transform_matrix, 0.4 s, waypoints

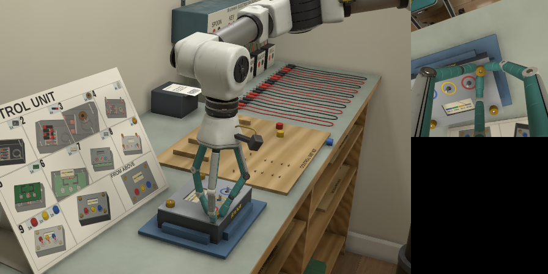R 407 276 68, 0 0 -100, 74 68 0, 15, tips 0 -12 200, 13 8 200, -12 7 200. Base. Camera 45 1179 616, 37 -85 -37, -91 -41 5
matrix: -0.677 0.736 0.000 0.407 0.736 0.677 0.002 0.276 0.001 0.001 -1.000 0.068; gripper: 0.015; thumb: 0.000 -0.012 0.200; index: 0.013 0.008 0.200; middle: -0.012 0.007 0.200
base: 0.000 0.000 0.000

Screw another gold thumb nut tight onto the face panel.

matrix: 0.300 0.954 0.001 0.407 0.954 -0.300 0.001 0.276 0.001 0.001 -1.000 0.067; gripper: 0.000; thumb: 0.000 0.005 0.193; index: -0.009 -0.004 0.191; middle: 0.007 -0.005 0.191
